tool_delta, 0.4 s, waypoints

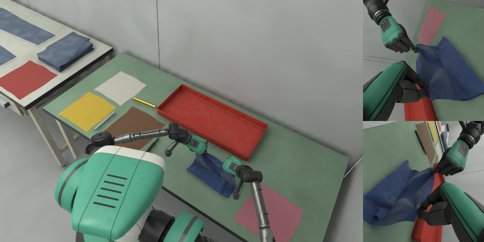R 267 1145 687, 26 86 43, -82 -4 57, 0, tips 13 40 125, 18 51 126, 6 45 62, -10 43 56, -22 42 50. L 130 1145 788, 31 87 38, -82 5 56, 0, tips 12 -40 126, 17 -52 126, 6 -45 62, -10 -43 56, -22 -42 51. Base. Camera 1274, 2 76 65, 100 -3 0

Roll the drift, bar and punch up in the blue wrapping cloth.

R546504484500494500500t504522491i502480491m500500500r500499500l500500500 L546504484501495500500t505475491i504523490m500500501r500500500l501501500
